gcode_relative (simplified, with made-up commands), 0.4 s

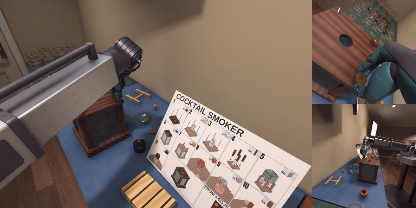R 749 214 1083, 1 0 -100, 24 97 0, 24, tips 15 27 122, 24 65 123, 7 66 123, -8 31 78, -18 32 70. Base. Camera 366 -294 1457, 65 52 -56, 61 -79 -2

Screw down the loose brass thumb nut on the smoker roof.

G91 G1 X0.5 Y0.0 Z-0.5 A-0.1 B0.1 C-31.1 S5.8
M100 (thumb) 1.4 13.0 -4.5
M100 (index) -1.4 -6.3 -1.4
M100 (middle) -0.6 -5.7 -2.9
M100 (ring) 0.2 -1.0 -5.1
M100 (little) 2.3 -0.9 -6.3
